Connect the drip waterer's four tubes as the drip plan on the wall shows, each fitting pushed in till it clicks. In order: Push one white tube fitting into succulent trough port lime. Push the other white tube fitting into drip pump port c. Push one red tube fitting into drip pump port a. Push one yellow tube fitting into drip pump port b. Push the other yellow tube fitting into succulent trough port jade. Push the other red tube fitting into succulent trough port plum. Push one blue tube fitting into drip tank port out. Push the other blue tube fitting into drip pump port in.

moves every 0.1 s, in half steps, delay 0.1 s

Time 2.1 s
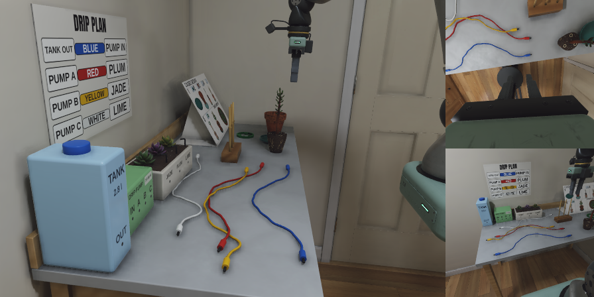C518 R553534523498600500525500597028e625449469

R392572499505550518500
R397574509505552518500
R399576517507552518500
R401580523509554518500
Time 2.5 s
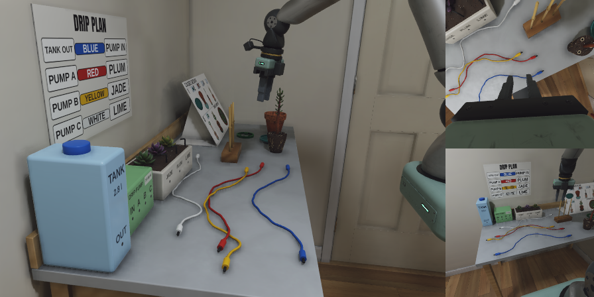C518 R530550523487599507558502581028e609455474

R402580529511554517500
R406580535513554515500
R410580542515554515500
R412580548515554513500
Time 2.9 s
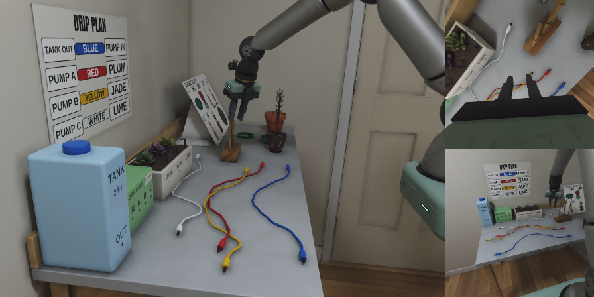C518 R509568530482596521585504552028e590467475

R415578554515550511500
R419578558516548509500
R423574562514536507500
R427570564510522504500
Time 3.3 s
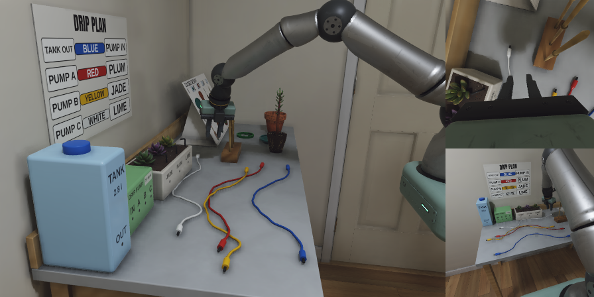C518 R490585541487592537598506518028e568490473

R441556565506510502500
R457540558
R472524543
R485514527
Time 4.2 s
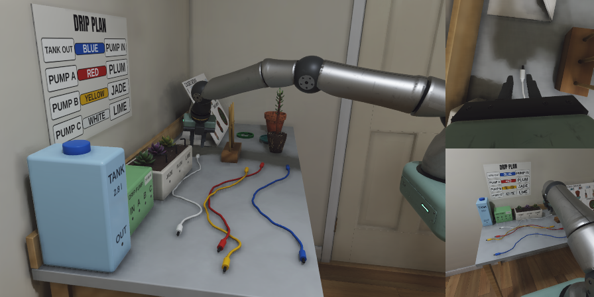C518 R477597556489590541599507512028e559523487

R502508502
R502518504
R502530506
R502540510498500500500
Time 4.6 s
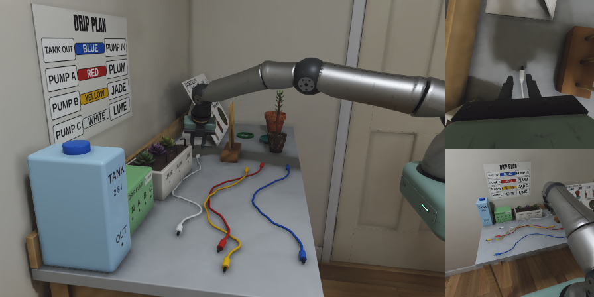C518 R477600557489590541599507512028e559525487

R500540508
R500534506
R500522502
R500512500
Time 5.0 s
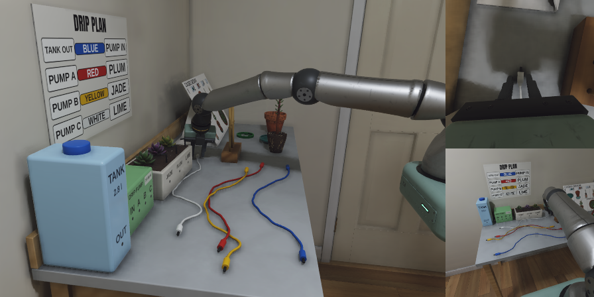C518 R478608558489591540599507512028e559532489

R500506500
hold
hold
R500498500500500500472
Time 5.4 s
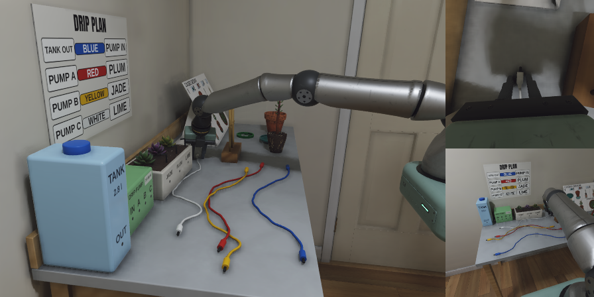C518 R478609558489591540599507512028e559533490

hold
R500500500
hold
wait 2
R500492500500498500500
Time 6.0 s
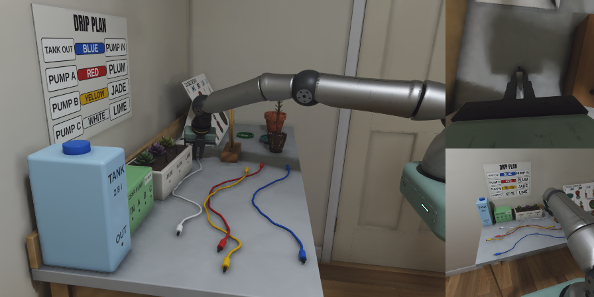C518 R478609558489591540599507512012e559533490

R502478498500494500500
R506458494500482500500
R513442489500470498500
R526440469500460498500
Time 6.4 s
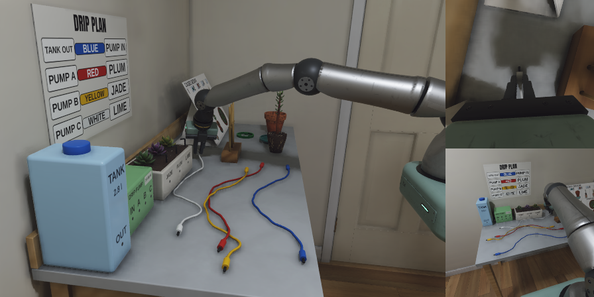C518 R478602558485591539597507522012e560525488

R539448450500454496500
R543462432502452496500
R542480422500450496500
R536496416500450496500
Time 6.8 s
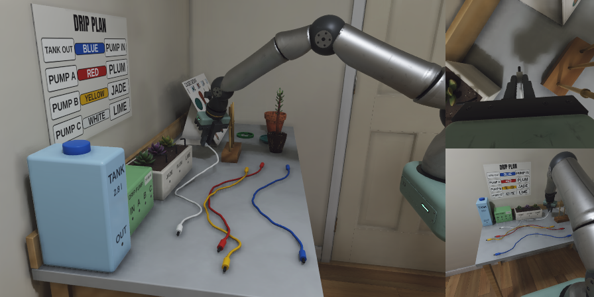C518 R486592546474591533584504554012e567498483

R530506413500450498500
R520516413500450498500
R508524418502450498500
R487530435502450498500
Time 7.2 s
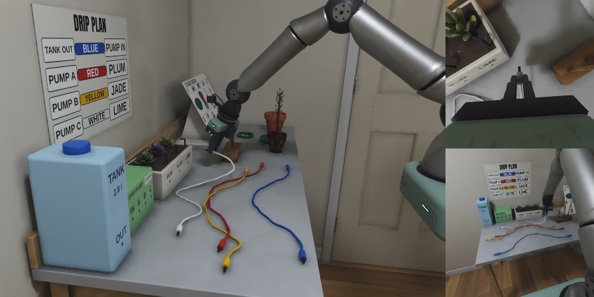C518 R492594527464591522557502582012e575484482

R468530454502452498500
R461524478500458498500
R464516492500466498500
R474508503500478500500
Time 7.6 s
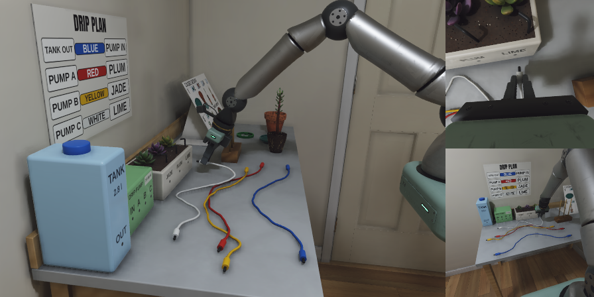C518 R485600518460591510526500597012e576488489

R484504503500490502500
hold
hold
hold
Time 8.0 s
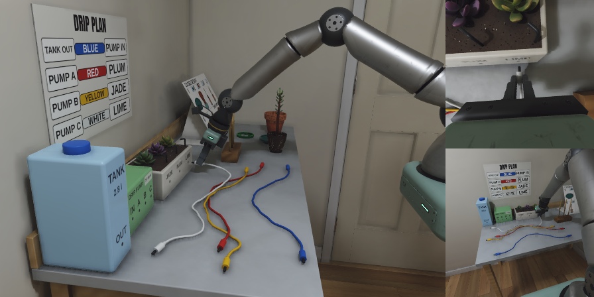C518 R482601519459591508519500598012e575492494

R496500500
R492500500
R490500502500498498500
R490500502
R490500502
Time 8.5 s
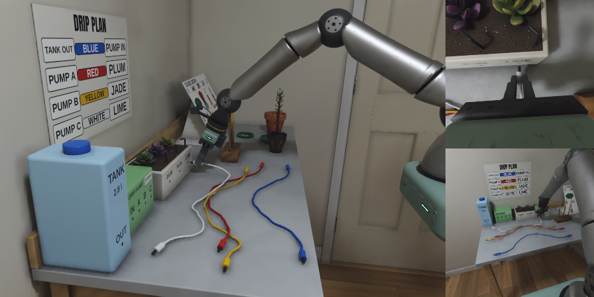C518 R481601519459591507518500598012e574494494

R490500502
R490500504
R488500503
R486500501
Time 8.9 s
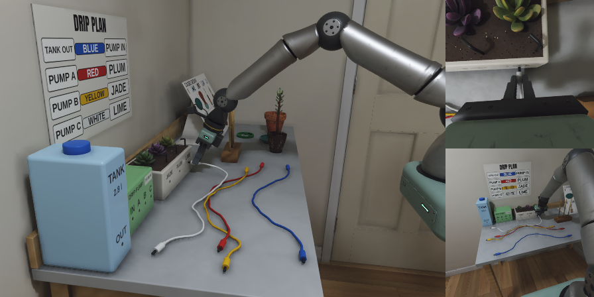C518 R479601519460591507518500598012e573495494

R486500503
R484500503
R482500503
R480500503
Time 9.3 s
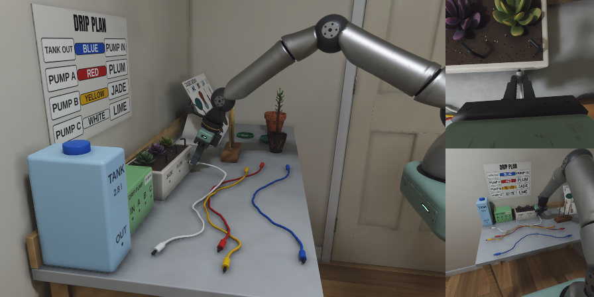C518 R477601520461592507518500598012e572497494

R484500501502500504500
hold
R496498498
R500498496
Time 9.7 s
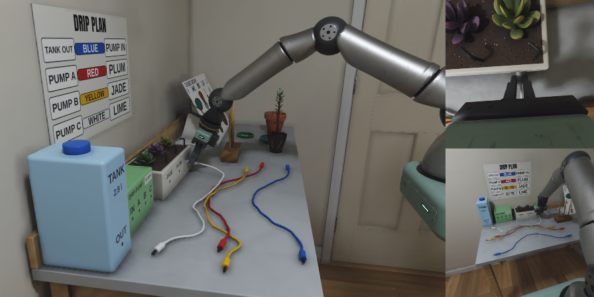C518 R476601520460591508519500598012e572498493

R502498496
hold
R502498496
hold
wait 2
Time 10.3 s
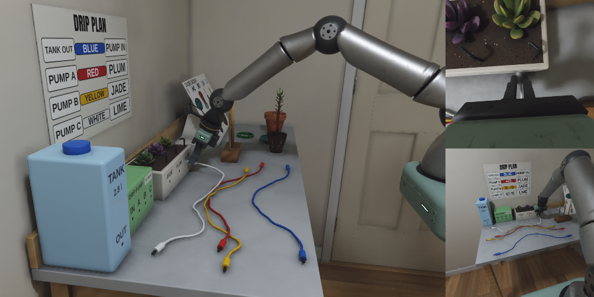C518 R476601520459591508519499598012e572498493

R500498498500498500514
hold
hold
hold
R500500498
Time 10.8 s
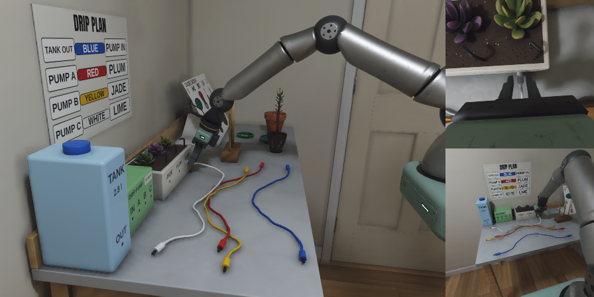C518 R476601520459591508518499598026e572498493

R504490496
R510478491
R514468469
R515466439
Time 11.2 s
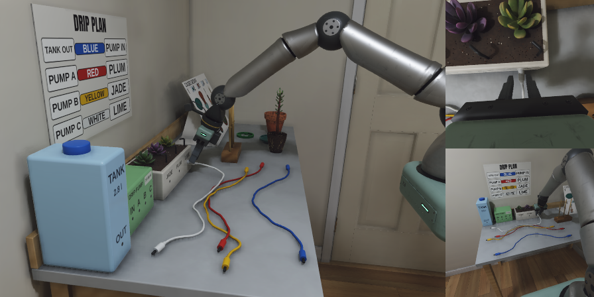C518 R477597518459591508518499598026e573495493

R508472410500494500500
R501482392500484500500
R494492384500468502500
R490494381500456504500
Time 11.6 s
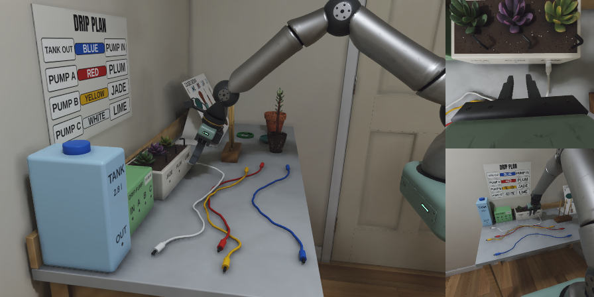C518 R478592497458591504509499600026e574486483

R490498381498450504500
R490498379498446504500
R490500381498446504500
R488500381498446504500
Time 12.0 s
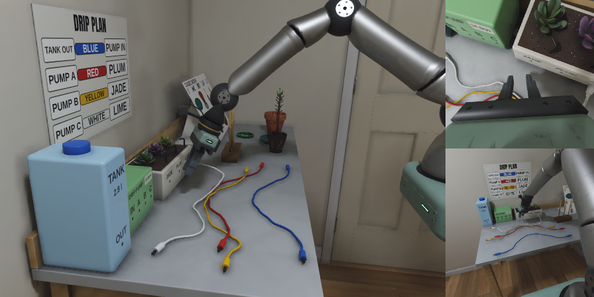C518 R476592471457589487471500596026e574486483

R488502379498444504500
R490504379496444504500e475546511
R490504381496446504500e470554505
R488506383496448504500
